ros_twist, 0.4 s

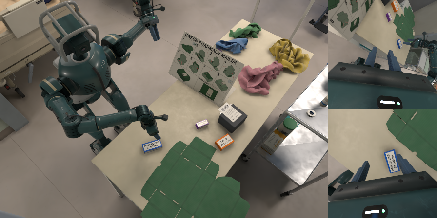R 549 4 131, 15 23 -96, 82 -58 -1, 78. L 243 362 331, 65 -25 -72, 23 -84 50, 32. Base. Camera 943 -401 1248, -34 40 -85, 76 65 0

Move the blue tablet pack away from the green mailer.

right_twist: {linear: {x: 0.000, y: 0.000, z: 0.000}, angular: {x: 0.00, y: 0.00, z: 0.00}}
right_gripper: {position: 0.078}
left_twist: {linear: {x: 0.000, y: 0.000, z: 0.000}, angular: {x: 0.00, y: 0.00, z: 0.00}}
left_gripper: {position: 0.032}
cmd_vel: {linear: {x: 0.006, y: -0.127}, angular: {z: 0.111}}
